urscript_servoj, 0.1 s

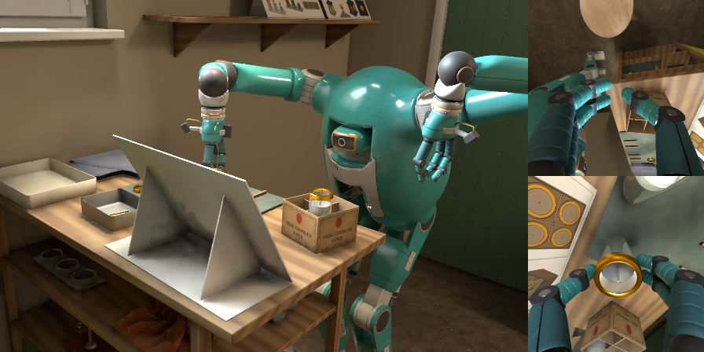R joints 114 44 -75 75 -83 94 16, 577 -85 138, 0 -1 -100, -76 -65 0, 50, tips 0 -33 145, 12 32 146, -12 36 146. L joints 97 120 -60 123 -54 92 27, 320 370 215, -7 -16 -98, 99 -9 -6, 12, tips 0 16 146, 12 -14 146, -12 -14 146. Torso joints 418. Base. Camera 1279 912 546, -63 -71 -32, -76 65 4
servoj([1.9855, 0.7722, -1.3027, 1.3075, -1.4511, 1.6355, 0.2735]) # right
rq_move(154) # right
set_thumb([0.000, -0.033, 0.145]) # right
set_index([0.012, 0.032, 0.146]) # right
set_middle([-0.012, 0.036, 0.146]) # right
servoj([1.6917, 2.0881, -1.0424, 2.1531, -0.9433, 1.6142, 0.4665]) # left
rq_move(230) # left
set_thumb([0.000, 0.016, 0.146]) # left
set_index([0.012, -0.014, 0.146]) # left
set_middle([-0.012, -0.014, 0.146]) # left
set_torso([0.418])
set_base([0.000, 0.000, 0.0000])

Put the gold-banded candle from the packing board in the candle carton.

servoj([1.9813, 0.7724, -1.3038, 1.3094, -1.4530, 1.6311, 0.2739]) # right
rq_move(188) # right
set_thumb([0.000, -0.029, 0.145]) # right
set_index([0.012, 0.030, 0.146]) # right
set_middle([-0.012, 0.030, 0.146]) # right
rq_move(231) # left
set_index([0.012, -0.013, 0.146]) # left
set_middle([-0.012, -0.013, 0.146]) # left
set_base([0.000, 0.000, 0.0001])
